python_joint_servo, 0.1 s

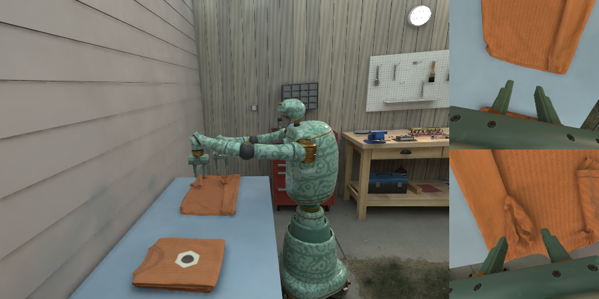R joints 83 26 -63 67 112 -126 -11, 615 -215 130, 1 -1 -100, 100 1 1, 59. L joints 105 18 -80 38 129 -127 -25, 660 244 245, 0 1 -100, -100 0 0, 38. Torso joints 285. Base. Camera 317 1478 723, 15 -96 -25, -99 -13 -7
right.servo_j([1.450, 0.455, -1.105, 1.165, 1.955, -2.192, -0.199])
right.gripper.move(0.059)
left.servo_j([1.839, 0.314, -1.400, 0.661, 2.247, -2.214, -0.439])
left.gripper.move(0.038)
torso.move(0.285)
base.move(0.000, 0.000, 0.000)

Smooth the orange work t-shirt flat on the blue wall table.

right.servo_j([1.415, 0.469, -1.097, 1.172, 1.927, -2.164, -0.236])
right.gripper.move(0.045)
